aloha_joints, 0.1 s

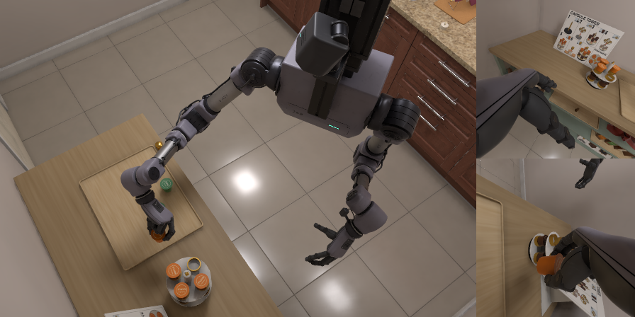R joints 15 34 93 75 -79 -106, 546 -352 172, 58 7 -81, -13 99 0, 36, tips 15 20 124, 23 71 125, 5 71 125, -12 42 56, -28 40 51. L joints -17 -3 140 26 -86 37, 357 142 208, -2 -72 -69, -95 -20 23, 96, tips 15 12 123, 26 -105 124, 5 -106 125, -16 -106 122, -40 -102 103. Torso joints 713. Base. Camera 913 94 1614, -46 -20 -87, -43 90 2
[-0.297, -0.051, 2.451, 0.446, -1.506, 0.649, 1.00, 0.015, 0.012, 0.123, 0.026, -0.105, 0.124, 0.005, -0.106, 0.125, -0.016, -0.106, 0.122, -0.040, -0.102, 0.103, 0.258, 0.592, 1.631, 1.316, -1.375, -1.844, 0.37, 0.015, 0.020, 0.124, 0.023, 0.071, 0.125, 0.005, 0.071, 0.125, -0.012, 0.042, 0.056, -0.028, 0.040, 0.051, 0.713, 0.000, 0.000, 0.000]

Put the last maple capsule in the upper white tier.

[-0.298, -0.048, 2.451, 0.448, -1.504, 0.650, 1.00, 0.015, 0.012, 0.123, 0.026, -0.105, 0.124, 0.005, -0.106, 0.125, -0.016, -0.106, 0.122, -0.040, -0.102, 0.103, 0.259, 0.575, 1.642, 1.297, -1.380, -1.834, 0.22, 0.016, 0.035, 0.121, 0.022, 0.065, 0.124, 0.005, 0.064, 0.123, -0.012, 0.042, 0.056, -0.027, 0.040, 0.051, 0.713, 0.000, 0.000, 0.000]
